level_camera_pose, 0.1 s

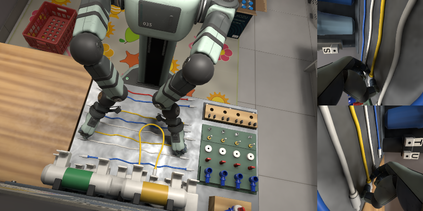R -225 956 286, -57 82 7, -16 -3 -99, 3, tips 14 28 89, 15 49 91, 6 36 61, -8 34 54. L 200 956 215, 56 82 -12, 17 2 98, 2, tips 14 -28 89, 15 -49 90, 6 -37 60, -8 -34 54. Base. Camera 956, 9 91 40, 100 -10 0
R444739321443582507484497401003t500500500i500500500m500500500r500500500 L550739304556582488517502598002t500500500i500500500m500500500r500500500 B500500500

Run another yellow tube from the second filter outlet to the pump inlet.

R444738322443582507484497401000t502514493i503487492m500500497r500500499 L550738304556582488517502598000t503485493i503514493m500500498r500500498
